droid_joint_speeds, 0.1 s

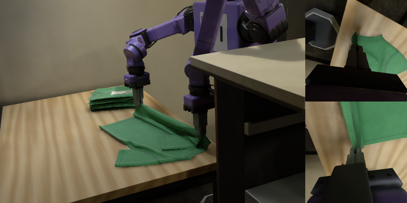R joints 67 43 100 117 -74 -110 6, 424 -112 66, 4 1 -100, 98 20 4, 5. L joints 150 15 -1 138 -50 -18 -29, 346 271 66, 3 1 -100, 98 20 4, 6. Torso joints 745. Base. Camera 828 1194 526, -32 -89 -32, -93 36 -8

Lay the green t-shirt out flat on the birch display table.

[-0.16, 0.05, -0.07, 0.06, -0.18, 0.09, -0.01, 0.92, -0.29, -0.20, -0.04, 0.00, -0.16, 0.37, 0.06, 1.00, -0.002, 0.000, 0.000, 0.00]
